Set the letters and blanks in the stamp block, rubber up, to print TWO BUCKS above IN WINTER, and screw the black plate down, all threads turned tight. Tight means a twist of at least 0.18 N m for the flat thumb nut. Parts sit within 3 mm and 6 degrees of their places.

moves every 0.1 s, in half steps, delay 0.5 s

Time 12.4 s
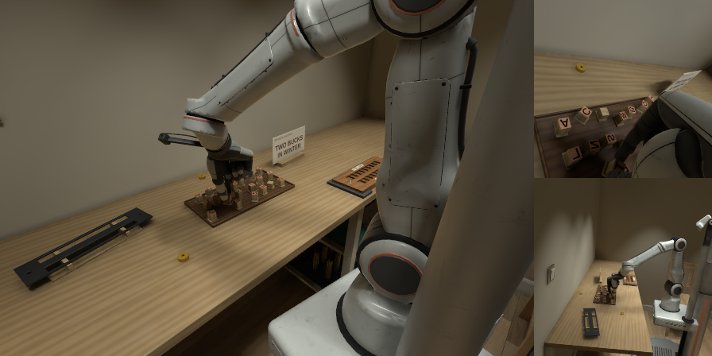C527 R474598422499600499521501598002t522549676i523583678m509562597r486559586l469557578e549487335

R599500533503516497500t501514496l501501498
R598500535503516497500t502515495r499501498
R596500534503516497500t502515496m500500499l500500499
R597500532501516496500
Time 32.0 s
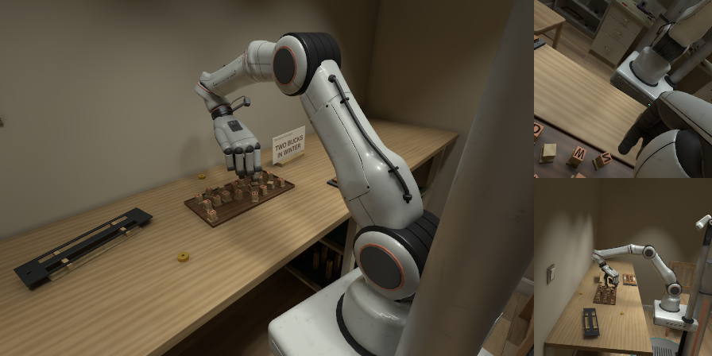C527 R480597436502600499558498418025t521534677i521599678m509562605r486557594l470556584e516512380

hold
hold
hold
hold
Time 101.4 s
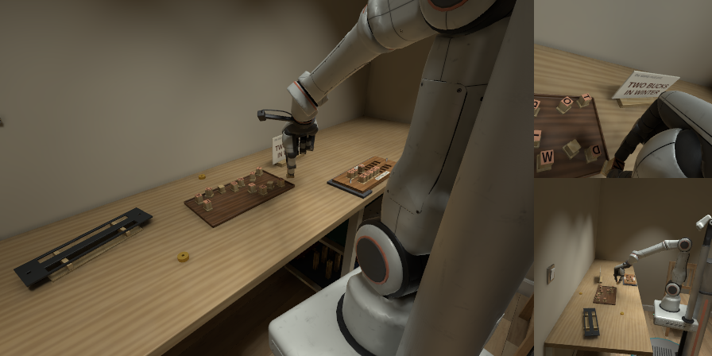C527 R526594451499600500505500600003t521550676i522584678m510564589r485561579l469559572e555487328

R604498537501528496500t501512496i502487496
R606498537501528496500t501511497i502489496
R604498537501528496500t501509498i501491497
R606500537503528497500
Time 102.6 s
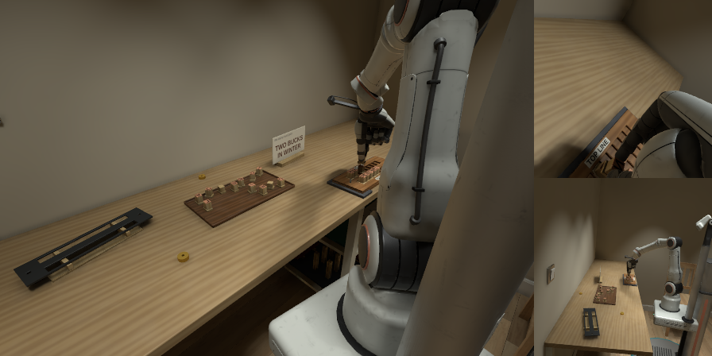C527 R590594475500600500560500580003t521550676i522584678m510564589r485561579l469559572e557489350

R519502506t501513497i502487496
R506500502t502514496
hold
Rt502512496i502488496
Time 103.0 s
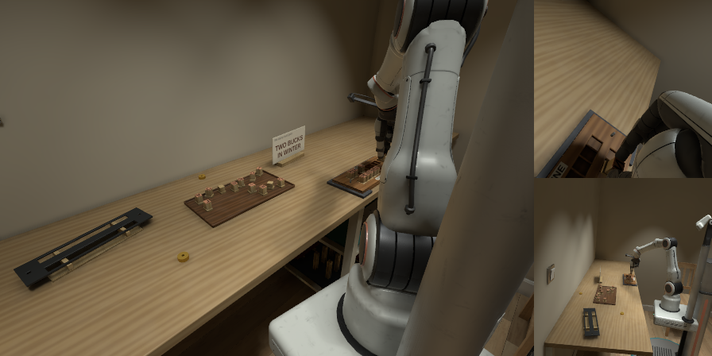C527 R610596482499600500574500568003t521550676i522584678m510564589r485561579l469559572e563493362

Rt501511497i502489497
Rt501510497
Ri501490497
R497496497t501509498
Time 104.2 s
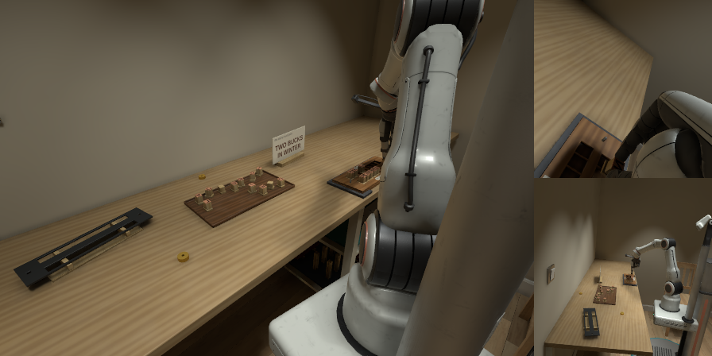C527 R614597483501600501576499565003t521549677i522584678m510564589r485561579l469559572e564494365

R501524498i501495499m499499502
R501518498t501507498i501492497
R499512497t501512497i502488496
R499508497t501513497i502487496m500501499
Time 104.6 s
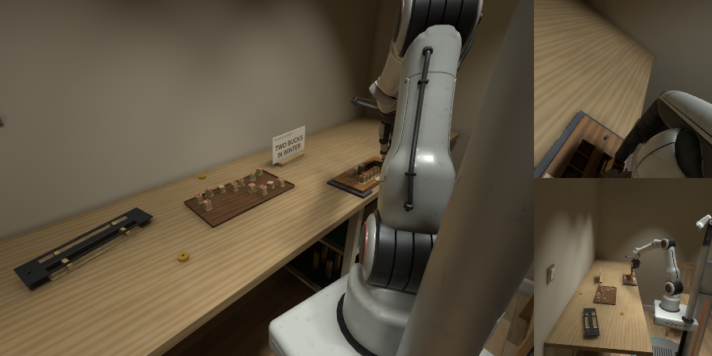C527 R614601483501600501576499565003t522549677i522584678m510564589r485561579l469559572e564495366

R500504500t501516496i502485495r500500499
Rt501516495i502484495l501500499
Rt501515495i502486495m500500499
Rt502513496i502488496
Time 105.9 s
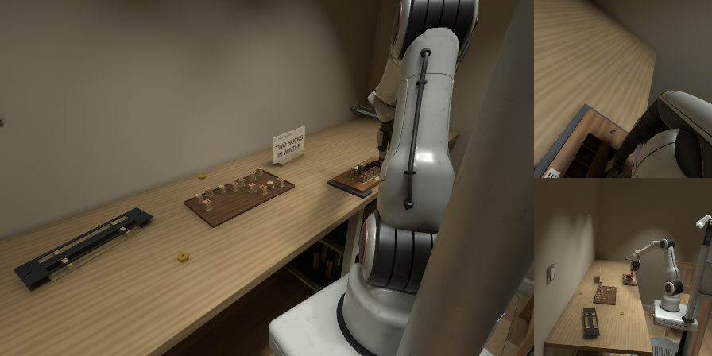C527 R614606483501600501576499565005t521548677i522584678m509564589r486561580l469559572e565496368

R498488499i500501500m500496506r500496505l501496504
R498476499i500501500m500500508r500497509l501497507
R487466496500502500500t500494500i499505500m500500505r500499506l501499504
R466460487499506502500t500490500i499510500m500500503r500500504l501500503
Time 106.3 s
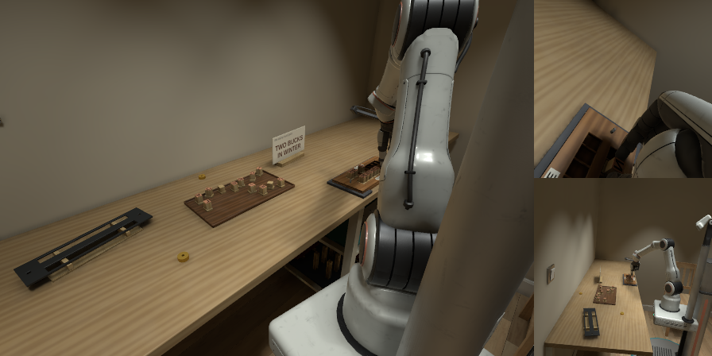C527 R614606483501600501576499564008t521546677i522587678m509564589r486561580l469559572e565496368

R439462481500510500500m500502505r500500503l501500502
R413470475500514500500m499502505r500500503l500500502
R398482472500516500500m499501505r500500503l500500502
R394492471497516501500r500500503l500500502
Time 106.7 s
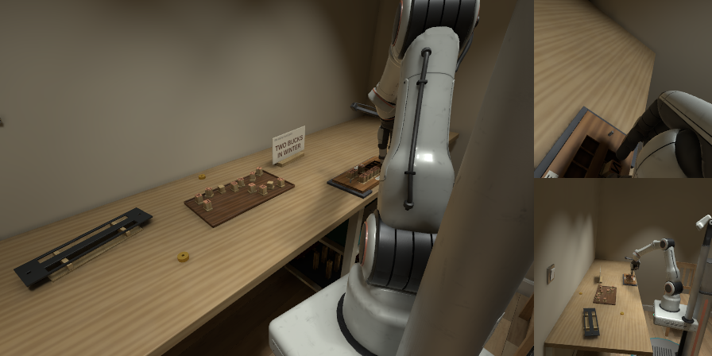C527 R614603483501600501577499564010t521544677i522589678m509562596r486557587l469556578e565495367

R392500471497518501500i500499500r500500503l501500502
R392502471497518501500m500499502l501500503
R390502470497518501500
R392500471497518503500m500499502
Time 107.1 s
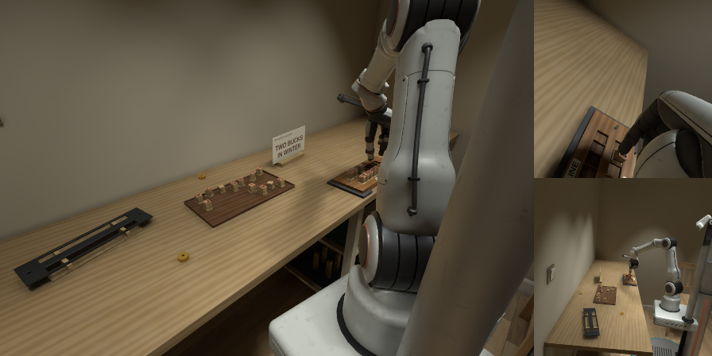C527 R596595478501600502583498556025t521535676i521600678m509564602r486557591l469556581e558492360

R390500470497516503500
R392500471497516501500
R390500470497518501500
R392502471497518503500
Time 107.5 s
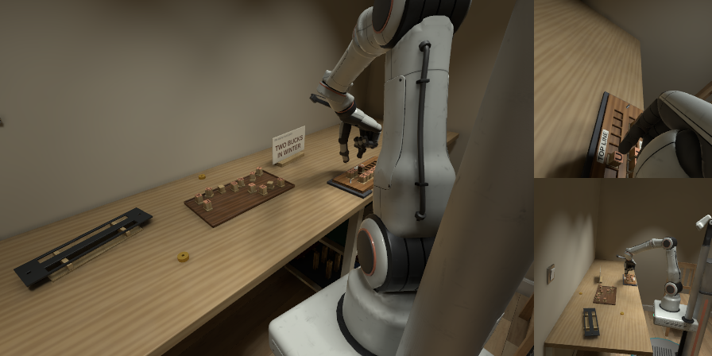C527 R576595473502600502589498546025t521534677i521600678m509562604r486557594l470556584e553491357

R390502470497518503500
R391502468497518503500
R390502470499518504500
R392500471499518504500
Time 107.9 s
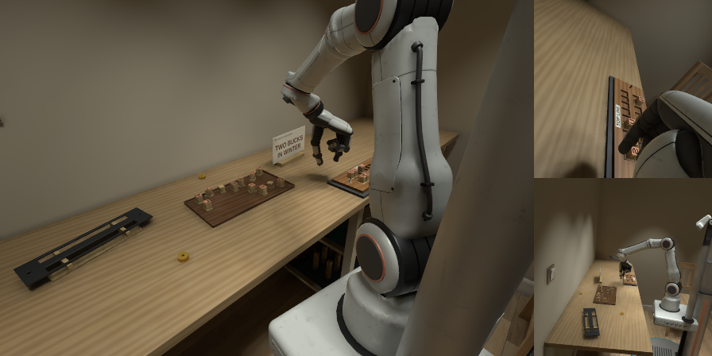C527 R552595467502600501594498533025t521534677i521600678m509561605r486557594l470556584e547491357

R392500471497516501500
R390500470497516501500
R392502471497518503500
R394502469499518504500
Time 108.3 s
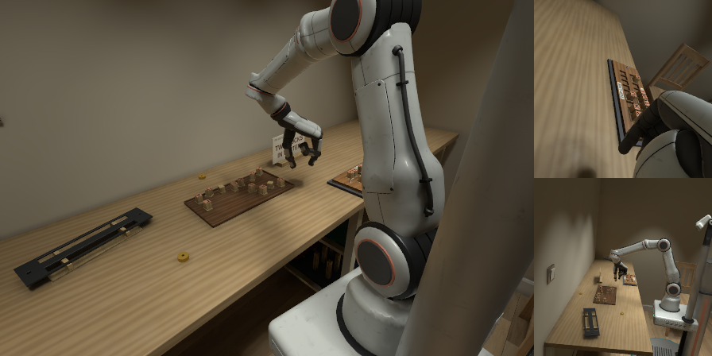C527 R525595460501600501598498518025t521534677i521600678m509561605r486557594l470556584e537494362

R391502468499518504500
R392500469497518503500
R394504471497518503500
R392510471499518502500
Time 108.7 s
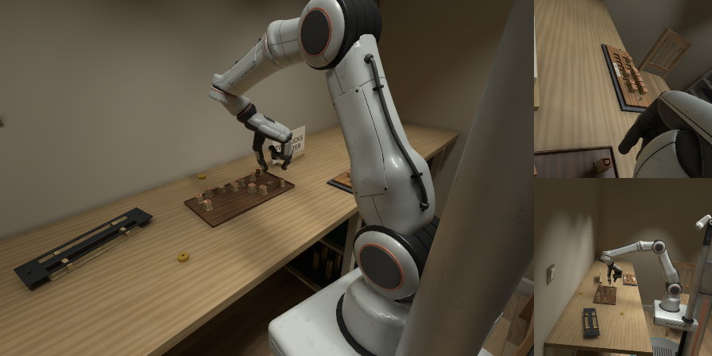C527 R504595454502600501600498507025t521534677i521600678m509561605r486557594l470556584e529498366

R394518471499516502500
R398522472499516504500
R417520476499514504500
R440516483499510504500
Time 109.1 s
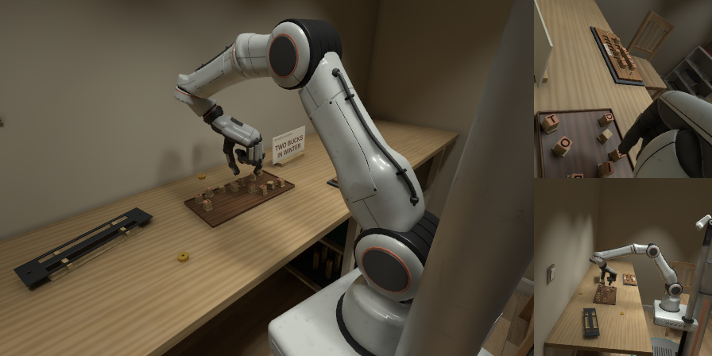C527 R480595448502600500600498492025t521534677i521600678m509561605r486557594l470556584e517506371

R469508492
hold
hold
hold
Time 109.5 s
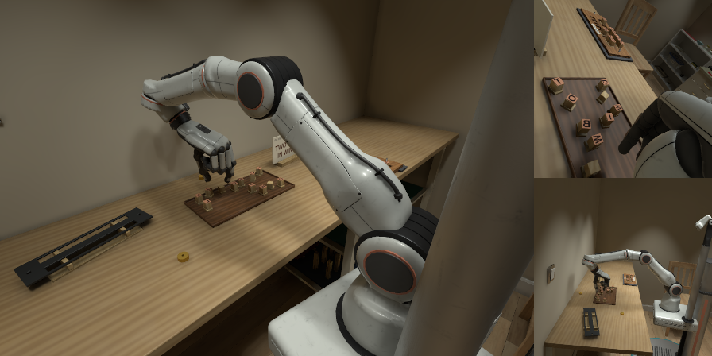C527 R458599442502600500598498480025t521534677i521599678m509561605r486557594l470556585e502519376

hold
hold
R504500501
R506500502500502500500
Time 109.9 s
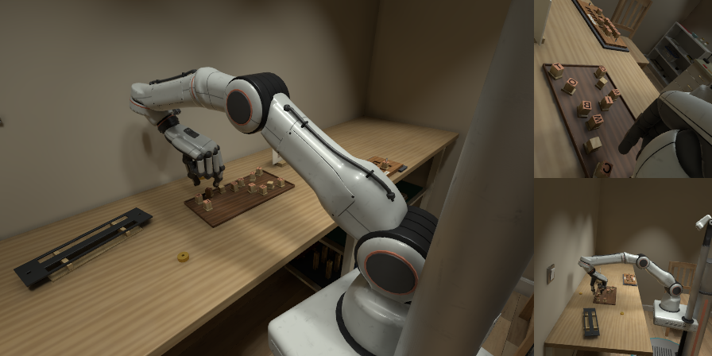C527 R451601440501600499597499477025t521534677i521600678m509561605r486557594l470556585e497526377

hold
hold
hold
R504506501t501505500i500495500
R503514503t500511500i500489500
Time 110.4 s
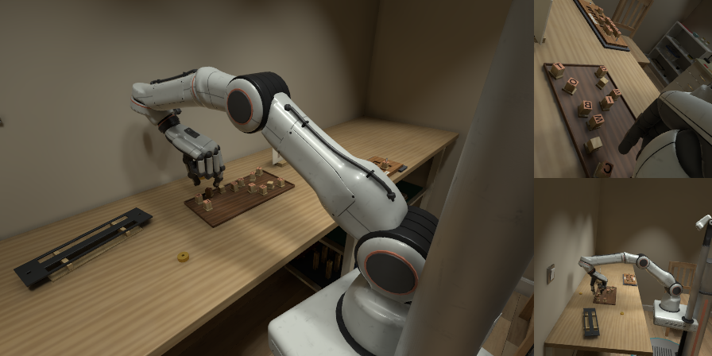C527 R452601440500600499597499477025t521534677i521600678m509561605r486557594l470556585e497526378

R503518503t500511500i500488500
R503518503t500507500
R504518501t501507498i501492498m500500499r500500498l500500499
R502516501t500499500i500498500m500500501r500499500l501500500
R502512501t500499500i500499500r500499500
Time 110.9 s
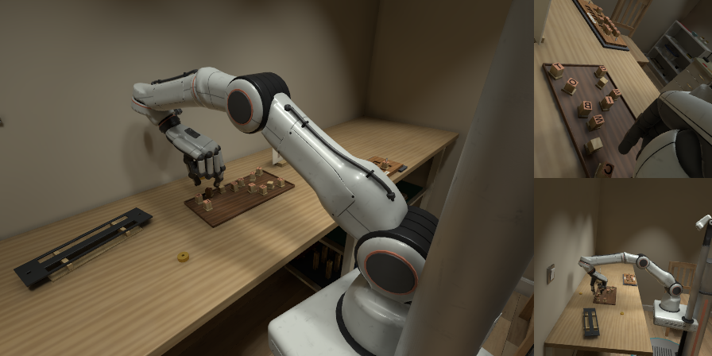C527 R452601441500600499597499476023t521535677i521599678m509561605r486557594l470556585e497526378

R503508499t501512497i502487496m500500498r500500498l500500498
Rt503526491i505474490m500499495r500500496l500500496
Rt503531488i505470487r500500496
R502498501t503529489i505472488m500500495r500500496l501501496
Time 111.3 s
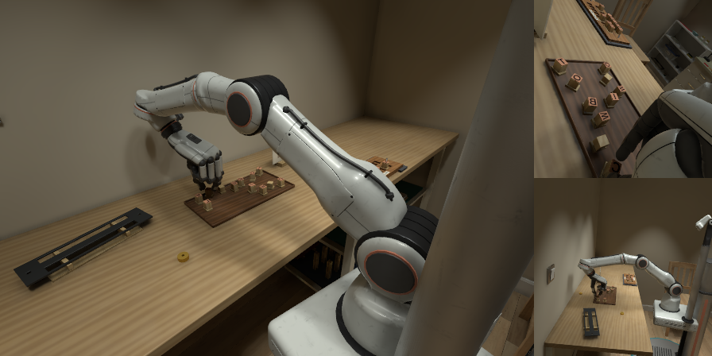C527 R452607441501600499597499476004t522548676i522585677m509561605r486557593l470556584e497528379

R502496501t503528490i505473489m500500495r500500496l501501496
R504488499500498500500t503526491i505474490r500501496
R506474500t503525491i502475490m500500496r500501496l500501497
R516458503502492501500t503523492i503477491m500500496r500501496l500501497
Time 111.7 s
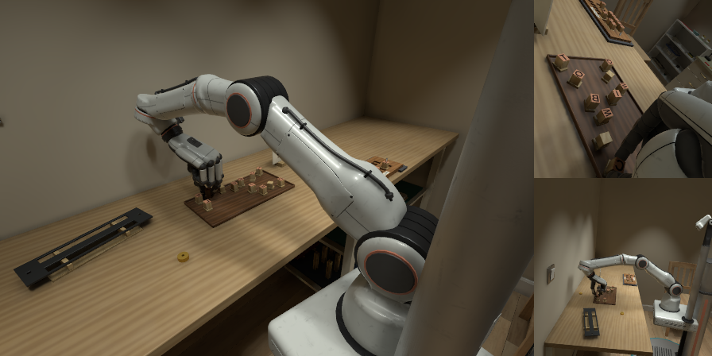C527 R452608441501600499597499476002t522549675i523583677m509561602r486557591l470556581e497528379

R531448508502484501500t503520493i502479492m500500496r499501496l500501497
R550448509500476500500t503519494i502481493m500501496r499501497l500501497
R561458513500468500500t503518494i502482493r499502498l500501498
R569474515500464500500t503517495i502483494m500502498r500502498l500501498
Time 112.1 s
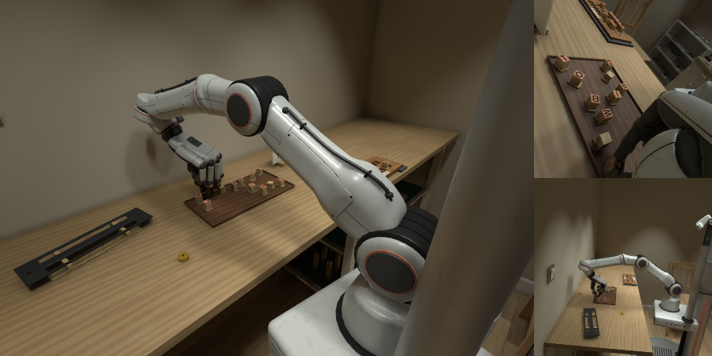C527 R452607441501600499597499477001t521549675i524583677m509561597r486557586l470557577e497527378

R572488516501464498500m500502498r500502499l500501499
R571498516501464498500t503517495r500502499
R569498513501464498500i502484494
R571498514503464499500
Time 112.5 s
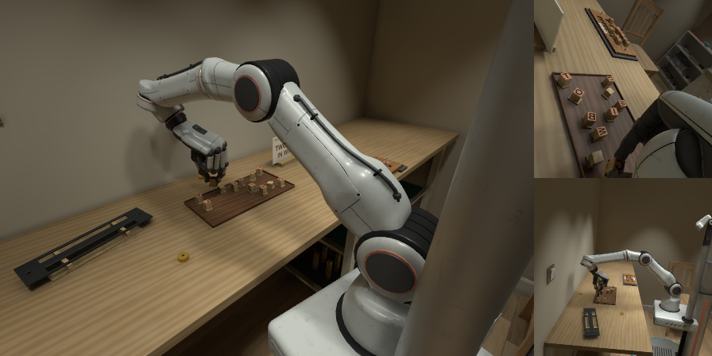C527 R460597443500600500600500491002t521549676i523583677m509562591r486558581l469558573e505515373

R569498515503464499500
R569498515503464499500t502516495
R569498515503464499500
R569498515503464499500
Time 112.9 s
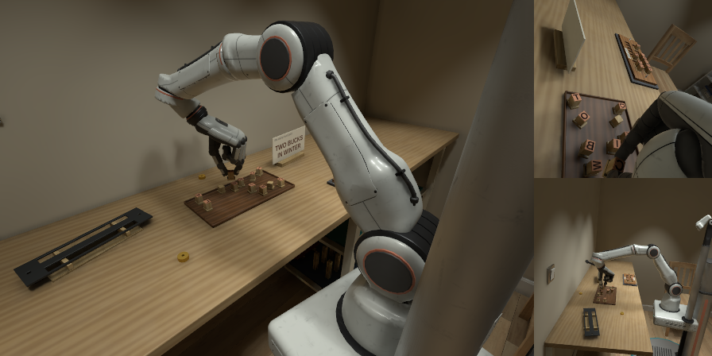C527 R475595447500600499598501519004t522549676i523583677m509564589r486560580l469560572e518502366

R571496516503464499500
R571496516503464499500
R571498516503464499500
R571498516503464499500
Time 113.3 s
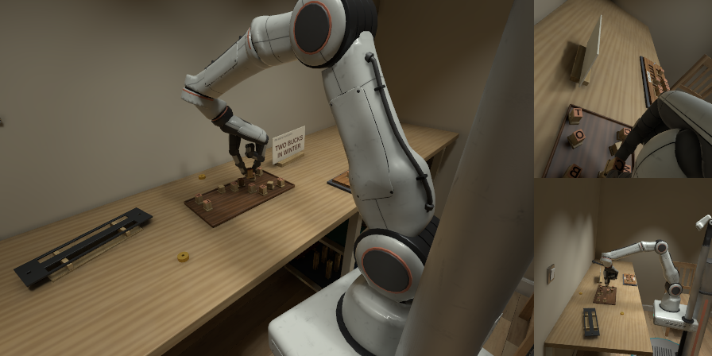C527 R490595450499600500589501546004t522548676i522583677m509564589r486561580l469560572e530494357

R571498516502464501500
R571498514502464501500
R571498514503464499500
R569498515503464499500
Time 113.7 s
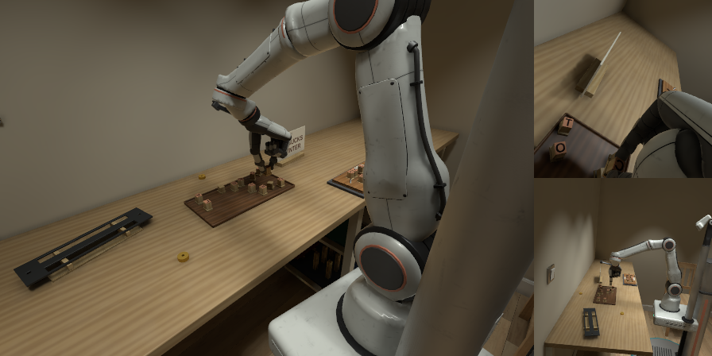C527 R503594453499600500575500566004t522548676i522583677m509564589r486561580l469560572e539490351

R569498515501464498500
R571498516502464501500
R566498516502466501500
R559498512503470499500t502517494
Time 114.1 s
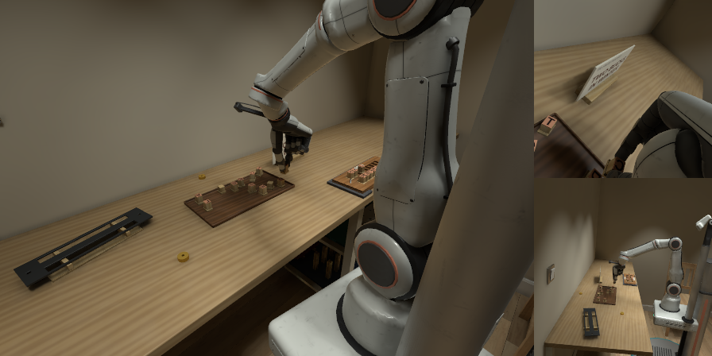C527 R518595457499600500553501585004t522548676i522583677m509564589r486561580l469560572e549488342

R551498512503474499500
R545498510502476501500
R543498509502478501500t502519494i503482494
R543498509500478500500t502521493i503480493
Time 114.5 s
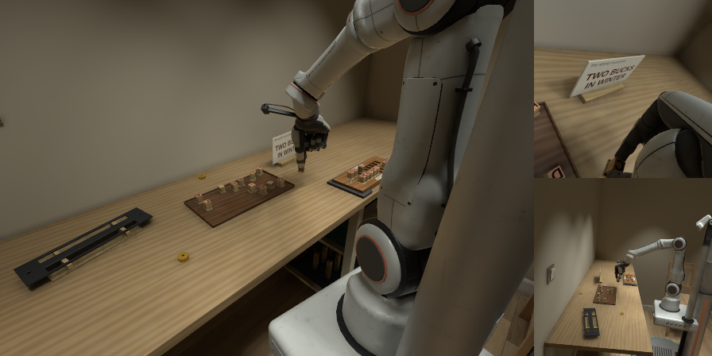C527 R532595460499600500527500596004t522548676i522583677m509564589r486561580l469560572e553487336

R543500509500476500500
R543500509502476501500
R547498510502476501500t502519494i503481493
R549498511500474500500
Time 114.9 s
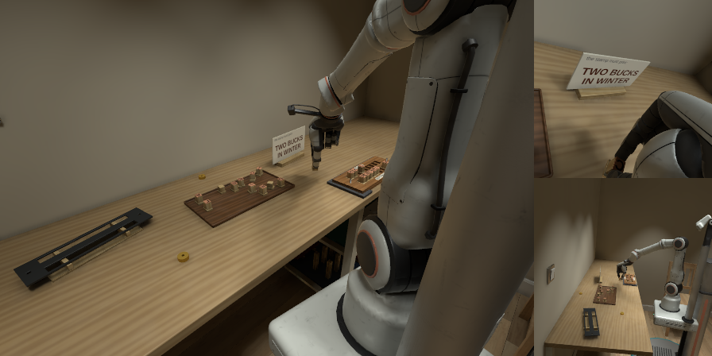C527 R544595463499600501506500600003t522549676i522583677m509564589r486561580l469560572e554487335

R555500511500468500500t502518494i503482493
R563498513502466501500
R567498514503464499500i503483494
R569500515501462498500t502520494i503482494
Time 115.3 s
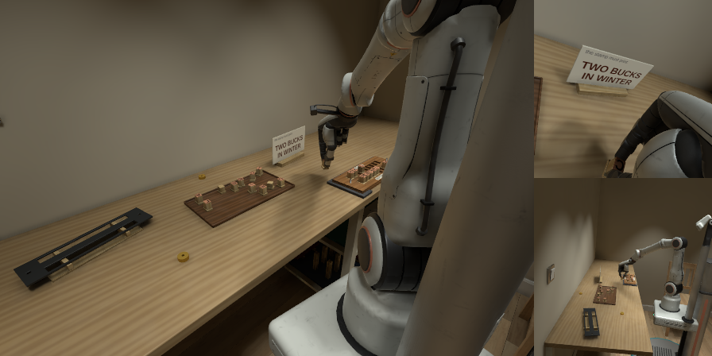C527 R553595465498600501489499599003t522549676i522583677m509564589r486561580l469560572e555487339

R567506514500464500500i503481493
R565512514500466500500
R550512509500474500500t502518494i503482493
R532510506500484500500t502517495i503483494
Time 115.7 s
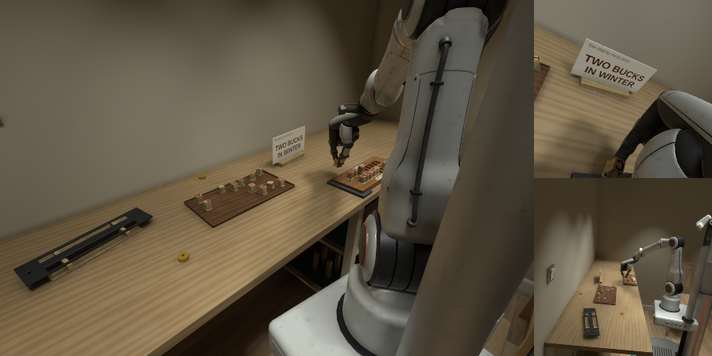C527 R566594468498600501467498594003t522549676i523583677m509564589r486561580l469560572e558488347

R514504502501492498500
hold
R499498497t502516495i502485495
hold
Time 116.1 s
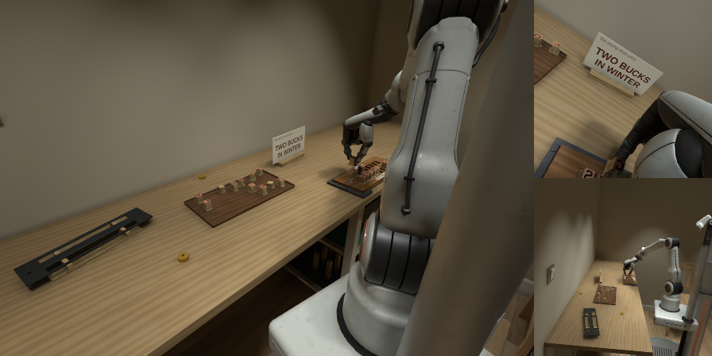C527 R582596472498600501440498580003t522549676i522583677m509564589r486561580l469560572e568493361

R500498500500500500500t502515495
R500498500i502485495
R499504497i502486495
R499516497
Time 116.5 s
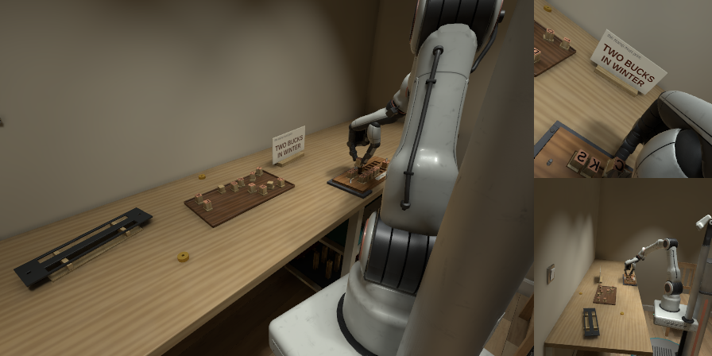C527 R584597472498600501436498576003t522549676i523583677m509564589r486561580l469560572e570494363

R499526497
R499530497t502516495i503484494
R499526497
R501520498
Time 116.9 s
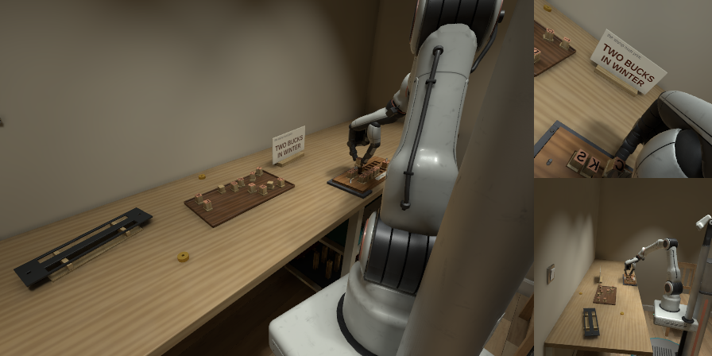C527 R585597472498600501436498577003t522549676i522583677m509564589r486561580l469560572e570494363

R501514498t502518494i502483494
R498508499i502482494
R498504499
hold
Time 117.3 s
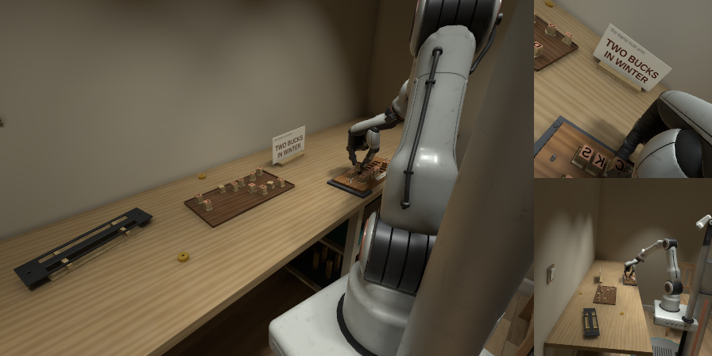C527 R585602472498600501436498577003t522549676i522583677m509564589r486561580l469560572e570495365

R501500498
hold
Rt502516495i503484494
Rt501510497i502490497
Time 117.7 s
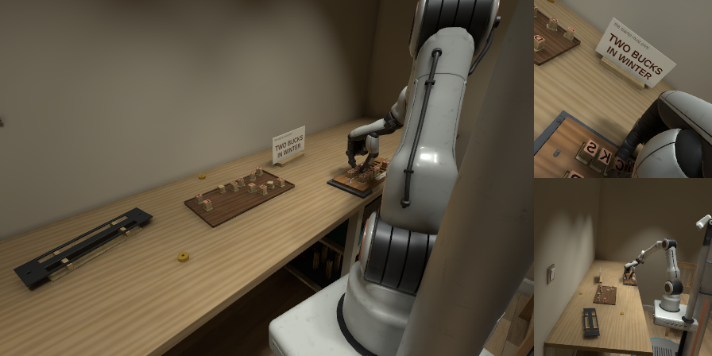C527 R584606472498600501436498577003t522549676i522583677m509564589r486561580l469560572e571496366

R498498499t500502500i500498500
R497498501t500499500i500501500
Rt500499500i499501500
Rt500499499i499502499
Rt500498500i499503500
Rt500498500
hold
